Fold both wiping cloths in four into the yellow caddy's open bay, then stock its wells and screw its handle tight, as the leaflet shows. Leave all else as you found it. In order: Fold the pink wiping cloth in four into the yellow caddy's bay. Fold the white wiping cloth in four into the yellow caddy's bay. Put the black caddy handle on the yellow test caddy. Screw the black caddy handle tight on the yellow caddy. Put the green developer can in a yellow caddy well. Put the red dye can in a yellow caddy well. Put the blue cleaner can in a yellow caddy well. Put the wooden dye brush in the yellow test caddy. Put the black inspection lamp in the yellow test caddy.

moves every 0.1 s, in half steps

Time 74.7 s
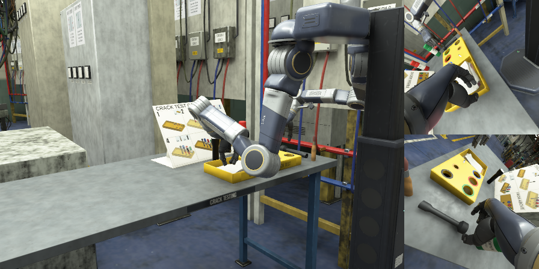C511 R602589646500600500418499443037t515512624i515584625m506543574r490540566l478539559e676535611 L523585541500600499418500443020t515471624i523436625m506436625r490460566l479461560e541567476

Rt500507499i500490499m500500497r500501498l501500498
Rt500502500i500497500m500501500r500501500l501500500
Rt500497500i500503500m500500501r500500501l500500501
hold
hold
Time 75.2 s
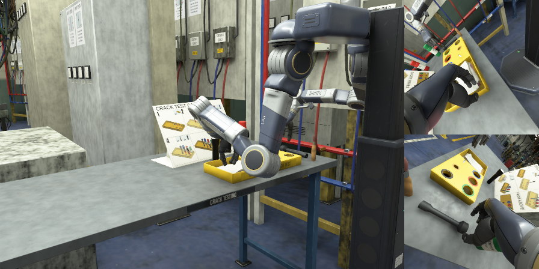C511 R602589646500600500418499443035t515513624i515581625m506544574r490540566l479539560e676535611 L523585541500600499418500443020t515471624i523436625m506436625r490460566l479461560e541567476

R502520499 L499524498e502498487
R502542499 L500548500e506496477
R499552498 L500552500e506496477
R499548498 L501542498e509500487
R501528498 L501524498
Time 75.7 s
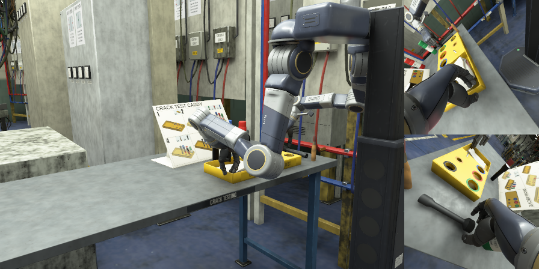C511 R602599646500600500418499443036t515512624i515582625m506543574r490540566l478539560e673538609 L523595541500600499418500443020t515471624i523436625m506436625r490460566l479461560e543567472

R501508498
hold
hold
Rt500506500i500495500 Lt500496500i500505500m500504500
hold
Ri500495500 Li500505500m500505500
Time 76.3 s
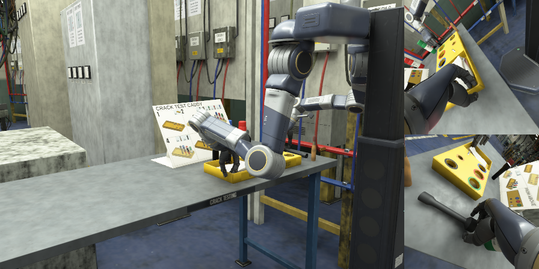C511 R602600646500600500418499443030t515516624i515578625m506543574r490540566l478539560e673538609 L523596541500600499418500443014t515468624i524440625m506439625r490460566l479461560e544567472

Rt500504500i500495500 Lt500497500i500505500m500505500
Lt500497500i500505500m500505500
Rt500503500i500496500 Lt500497500i500505500m500505500
Rt500504500i500496500 Lt500497500i500506500m500505500
Ri500496500 Lt500497501i500500499m500501500
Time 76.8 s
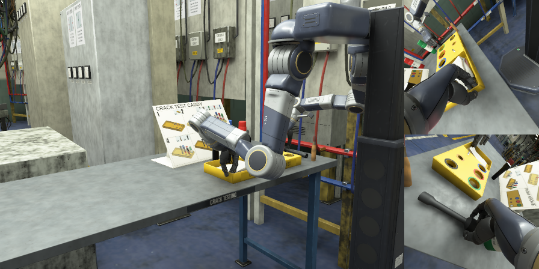C511 R602600646499600500418499443022t516521624i515572625m506543574r490540566l478539560e673538609 L523596541500600499418500443003t515464624i524446626m506445626r490460566l479461560e544567472

Rt500504500i500496500 Lt500496500m500499499
Rt500502500i500497500r500500499 Lt500497500
Rt500503499i500496499m500500497r500500497l501500498 Lt500497499i499506499m500504499r500500499l500500499
Rt500505499i500495499 Lr500500497l500500498
Ri500495499m500500497r500500497l501500497 Ll500500497
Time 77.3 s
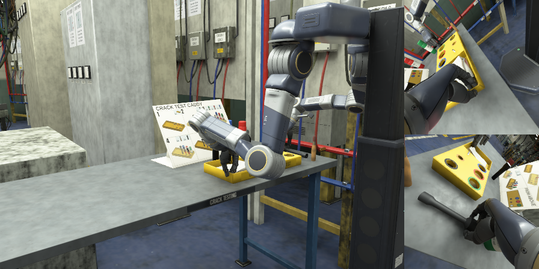C511 R602600646500600500418499443021t515522624i515570625m506543572r490540564l479539558e673538609 L523596541500600499418500443001t515462624i524446626m507445626r490460565l479461559e544567472

Rm500500497 Lr500500497
Rr500501498l500501498 Lt501496499l500499498
Li499504499r500499498
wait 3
R499498498
hold
hold
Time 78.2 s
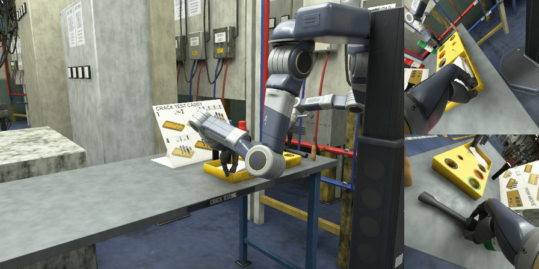C511 R602600646499600500418499443020t515522624i515570625m506543569r490541561l479540556e673538609 L524596541500600499418500443001t515462625i524447626m507446626r490459561l479460556e544567472

R504472493
R508446485
R516430476497500497500e528476504
R520424469489500493500
R524426462484500488500
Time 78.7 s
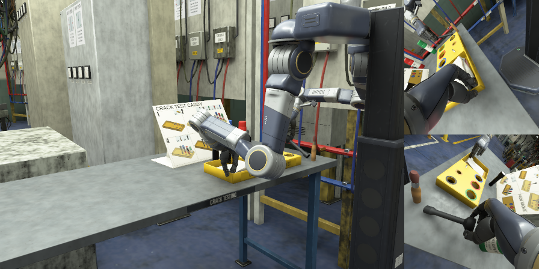C511 R605586642502600497418500443020t515522624i515570625m506543569r490541561l479540556e679534609 L524596541500600499418500443001t515462625i524447626m507446626r490459561l479460556e544567472

R527434457479500485500
R530438454476500484500
R531440455475500485500e511472509
R525442464479500485500
R515448475484500488500
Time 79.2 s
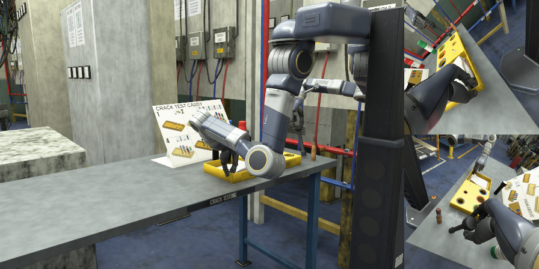C511 R614568629516596476418500443020t515522624i515570625m506543569r490541561l479540556e683528611 L524596541500600499418500443001t515462625i524447626m507446626r490459561l479460556e544567472

R507466488
R502486493
hold
hold
hold
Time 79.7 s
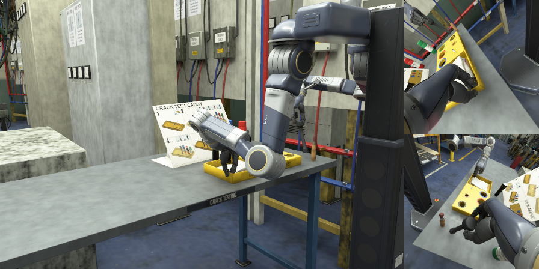C511 R614565628518595474418500443020t515522624i515570625m506543569r490541561l479540556e683526612 L524596541500600499418500443001t515462625i524447626m507446626r490459561l479460556e544567472

R493474492498494501500t501515497i502485497 Lt501486495i498508497m499507497
R485454484499486504500t502530491i504472490m500500499r500500499l500500499 Lt503472486i496515493m499514492r500500499l500500499
R466460462501470510500t504543481i507459480m500500497r500501498l500501498e475480522 Lt506460476i494522489m498520488r500499498l500500498
R449476442502452514500t505543481r500500497e463470530 Lt506461476i494522489m496520488r500500497l500499498
R441486434502444514500t505543480i508459479m500500497r499501497l500501498e446478530 Lm495520488r500499497l500499498
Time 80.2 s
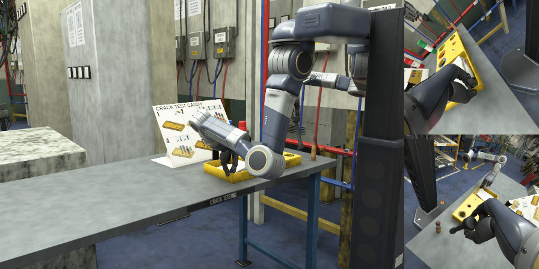C511 R606557620517596479437494423017t515525624i516569625m506543566r490541559l478541554e678522616 L523596541500600499418500442000t515460624i524447626m507447625r490458559l478459553e544567472

R438488433503444516500t505542481i507458479l500501498e437486527 Ll500499498
R440488432501444516500m500501498r500501498e435476528 Lr499499498
R441488434501444516500e430474525
R441490436501444516500e422490517
R441490436501444516500e419478516
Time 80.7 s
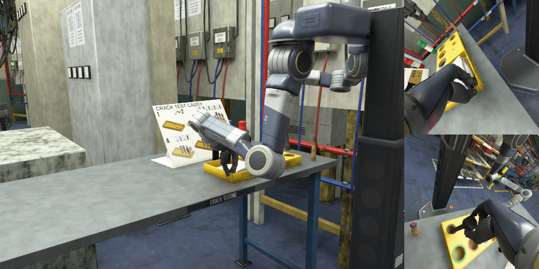C511 R589555603511599488487489401017t514525624i515570625m506544564r490542557l478542552e659517623 L523596541500600499418500442000t515460624i525447626m507447625r490458557l478458552e544567472

R441488434501444516500e416468512
R441488434501446516500e409478504
R443490435501446516500e409486496
R444490437501444516500e403470491
R441488436501444518500e404462485
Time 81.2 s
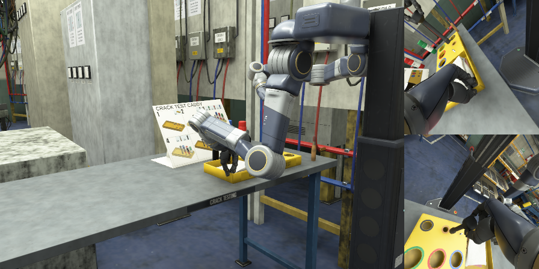C511 R574553587502600492535492407017t514525624i515570625m506544564r490542557l478542552e635509623 L523596541500600500418500442000t515460623i525447626m507447625r490458557l478458552e544567472

R444490437501448518500e408470477
R459502452501458512500
R474514468500472508500
R487512485499486504500t506541481m500501499r499501499l500500499
R496504495
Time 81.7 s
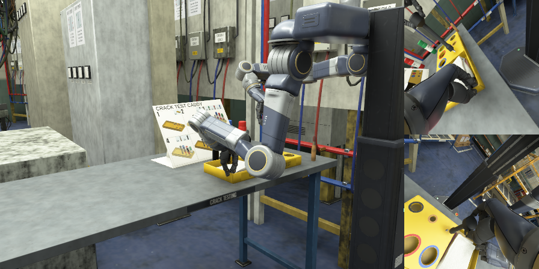C511 R563554576494599492565497424018t514525624i515570625m506545563r490543556l478542551e618506618 L523596541500600500418500442000t515459623i525447626m507447625r490458557l478458552e544567472

R501500498501500502500
hold
hold
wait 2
R504498499
R506500498
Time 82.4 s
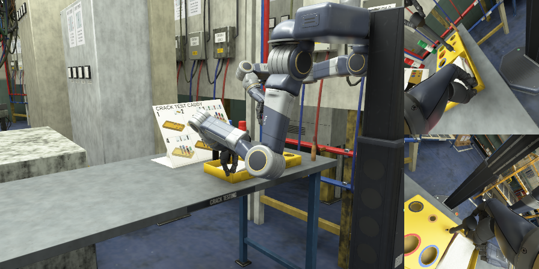C511 R563554576494599492565498424018t515525624i515570625m506545563r489543556l478542551e618507618 L523596541500600500418500442000t515459623i525447626m507447625r490458557l478458552e544567472

hold
hold
R502498499
Rt507541481
R501498502501500496500e489488497
R497500509502500487500e477472492
